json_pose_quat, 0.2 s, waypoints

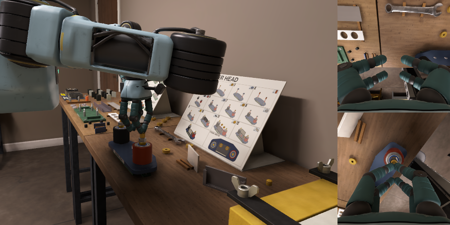R 319 -77 135, 2 -2 -100, -86 -50 -1, 0, tips 18 -5 131, 19 7 131, -19 8 131, -19 -5 131. L 423 262 205, 0 -1 -100, 2 -100 1, 24, tips 19 20 109, 19 -20 109, -19 -19 109, -19 20 109. Base. Camera 62 -745 334, 46 86 -21, 88 -47 3
{"right": {"position": [0.319, -0.077, 0.135], "rotation": [0.004, 0.867, -0.498, 0.012], "gripper": 0.000, "thumb": [0.018, -0.005, 0.131], "index": [0.019, 0.007, 0.131], "middle": [-0.019, 0.008, 0.131], "ring": [-0.019, -0.005, 0.131]}, "left": {"position": [0.423, 0.262, 0.205], "rotation": [0.004, 1.000, 0.008, 0.000], "gripper": 0.024, "thumb": [0.019, 0.020, 0.109], "index": [0.019, -0.020, 0.109], "middle": [-0.019, -0.019, 0.109], "ring": [-0.019, 0.020, 0.109]}, "base": [0.000, 0.000, 0.000]}

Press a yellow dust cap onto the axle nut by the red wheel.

{"right": {"position": [0.339, -0.092, 0.153], "rotation": [-0.001, 0.869, -0.495, 0.003], "gripper": 0.021, "thumb": [0.018, -0.020, 0.131], "index": [0.019, 0.020, 0.131], "middle": [-0.019, 0.021, 0.131], "ring": [-0.019, -0.021, 0.131]}, "left": {"position": [0.424, 0.261, 0.205], "rotation": [0.003, 1.000, 0.008, 0.000], "ring": [-0.019, 0.019, 0.109]}}
